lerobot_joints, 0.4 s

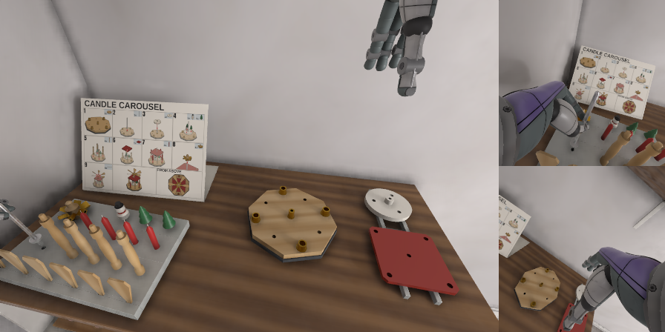R joints 150 39 -82 103 -92 96 -117, 495 -112 1244, 0 0 -100, 100 0 0, 96, tips 15 -12 123, 21 106 124, 4 106 125, -13 107 122. L joints 19 52 50 75 90 -78 2, 414 569 963, 34 -65 -68, -90 -44 -3, 0, tips 15 -36 124, 16 -55 125, 6 -44 70, -10 -40 62. Torso joints 417. Base. Head 9 36. Camera 178 14 1313, 80 12 -59, 15 -99 0
{"right_j1.pos": 149.9, "right_j2.pos": 39.4, "right_j3.pos": -81.8, "right_j4.pos": 102.8, "right_j5.pos": -92.1, "right_j6.pos": 96.4, "right_j7.pos": -116.9, "right_grip.pos": 100, "right_thumb_x.pos": 15.0, "right_thumb_y.pos": -12.0, "right_thumb_z.pos": 123.1, "right_index_x.pos": 21.1, "right_index_y.pos": 105.7, "right_index_z.pos": 124.2, "right_middle_x.pos": 4.0, "right_middle_y.pos": 106.3, "right_middle_z.pos": 125.3, "right_ring_x.pos": -12.5, "right_ring_y.pos": 106.7, "right_ring_z.pos": 121.6, "left_j1.pos": 19.3, "left_j2.pos": 52.2, "left_j3.pos": 49.7, "left_j4.pos": 75.5, "left_j5.pos": 90.2, "left_j6.pos": -78.2, "left_j7.pos": 2.0, "left_grip.pos": 0, "left_thumb_x.pos": 14.7, "left_thumb_y.pos": -36.4, "left_thumb_z.pos": 124.2, "left_index_x.pos": 16.2, "left_index_y.pos": -54.6, "left_index_z.pos": 125.3, "left_middle_x.pos": 6.3, "left_middle_y.pos": -43.7, "left_middle_z.pos": 70.4, "left_ring_x.pos": -10.2, "left_ring_y.pos": -40.3, "left_ring_z.pos": 62.3, "t1.pos": 416.9, "forward.pos": 0.0, "left.pos": 0.0, "turn_left.pos": 0.0, "pan.pos": 8.9, "tilt.pos": 36.3}

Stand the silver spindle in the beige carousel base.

{"right_j1.pos": 149.9, "right_j2.pos": 39.4, "right_j3.pos": -81.8, "right_j4.pos": 102.8, "right_j5.pos": -92.1, "right_j6.pos": 96.3, "right_j7.pos": -116.9, "right_grip.pos": 100, "right_thumb_x.pos": 14.9, "right_thumb_y.pos": -12.0, "right_thumb_z.pos": 123.1, "right_index_x.pos": 21.1, "right_index_y.pos": 105.6, "right_index_z.pos": 124.3, "right_middle_x.pos": 3.9, "right_middle_y.pos": 106.3, "right_middle_z.pos": 125.3, "right_ring_x.pos": -12.6, "right_ring_y.pos": 106.7, "right_ring_z.pos": 121.6, "left_j1.pos": 21.5, "left_j2.pos": 55.9, "left_j3.pos": 46.3, "left_j4.pos": 87.1, "left_j5.pos": 88.7, "left_j6.pos": -77.1, "left_j7.pos": 17.6, "left_grip.pos": 0, "left_thumb_x.pos": 15.2, "left_thumb_y.pos": -45.6, "left_thumb_z.pos": 121.5, "left_index_x.pos": 17.4, "left_index_y.pos": -46.3, "left_index_z.pos": 122.4, "left_middle_x.pos": 6.3, "left_middle_y.pos": -43.8, "left_middle_z.pos": 65.6, "left_ring_x.pos": -10.2, "left_ring_y.pos": -41.3, "left_ring_z.pos": 57.4, "t1.pos": 416.9, "forward.pos": -0.2, "left.pos": -0.1, "turn_left.pos": 0.0, "pan.pos": 8.9, "tilt.pos": 36.3}
